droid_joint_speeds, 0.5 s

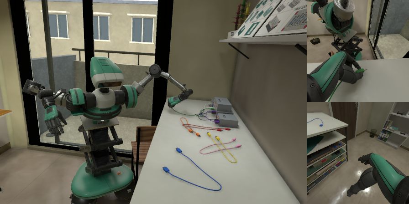R joints 84 130 -47 138 116 -48 45, 416 -337 72, 15 44 -88, 94 -34 -1, 96, tips 15 -12 123, 21 106 124, 4 106 125, -13 107 122, -28 104 102. L joints 16 139 -35 93 -34 111 49, 252 537 39, -51 25 -83, 44 90 0, 2, tips 16 -34 124, 16 -58 126, 7 -44 66, -10 -42 59, -22 -41 53. Torso joints 94. Base. Camera 1568 -481 568, -81 51 -29, 52 85 5

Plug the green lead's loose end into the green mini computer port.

[0.00, 0.00, 0.00, 0.00, 0.00, 0.00, 0.00, 0.00, 0.000, 0.000, 0.000, 0.000, 0.000, 0.000, 0.000, 0.000, 0.000, 0.000, 0.000, 0.000, 0.000, 0.000, 0.000, 0.19, 0.02, -0.03, 0.08, -0.54, -0.02, -0.63, 1.00, 0.000, 0.000, 0.000, 0.000, 0.000, 0.000, 0.000, 0.000, 0.000, 0.001, -0.001, 0.002, 0.000, 0.000, 0.000, 0.000, 0.000, 0.000, 0.000]
